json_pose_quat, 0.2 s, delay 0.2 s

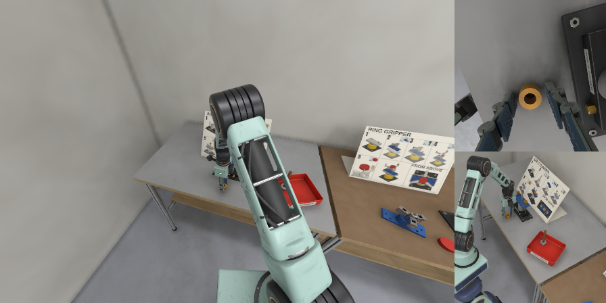R 501 174 26, -1 -1 -100, 97 -25 -1, 46. Base. Camera 4 138 717, 75 3 -67, 4 -100 0
{"arm": {"position": [0.501, 0.174, 0.026], "rotation": [0.000, 0.792, 0.611, -0.005], "gripper": 0.046}, "base": [0.000, 0.000, 0.000]}

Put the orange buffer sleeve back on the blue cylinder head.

{"arm": {"position": [0.502, 0.174, 0.026], "rotation": [0.001, 0.792, 0.611, -0.004], "gripper": 0.025}}
